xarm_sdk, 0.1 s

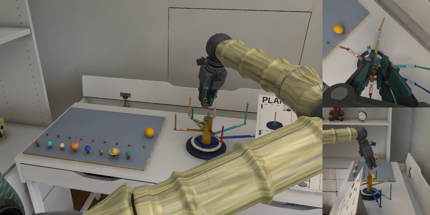R 773 -481 209, 32 11 -94, 34 -94 0, 14. Camera -195 -419 669, 88 10 -46, 11 -99 0
arm.set_servo_cartesian([772.5, -481.4, 209.2, 179.9, -19.9, 19.9])
arm.set_gripper_position(106)

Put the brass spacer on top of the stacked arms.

arm.set_servo_cartesian([771.5, -483.8, 207.8, 179.4, -19.8, 20.0])
arm.set_gripper_position(0)
